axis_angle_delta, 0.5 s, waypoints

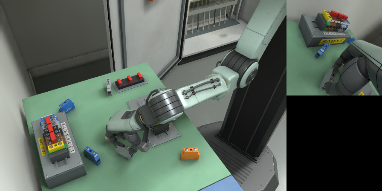R 663 -153 64, 0 0 -100, 27 -96 0, 21, tips 19 27 148, 20 83 150, 8 51 86, -14 48 76. Base. Camera 975 227 794, -51 -48 -72, -69 73 0

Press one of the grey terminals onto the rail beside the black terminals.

position: -5.2 -1.8 5.1; rotation: 0.00 -0.01 1.00 14.4; gripper: 0.6; thumb: 0.3 2.6 -0.7; index: 0.4 -2.6 -0.8; middle: 0.0 0.0 -0.7; ring: 0.0 0.1 -0.6
base: 0.0 0.0 0.0
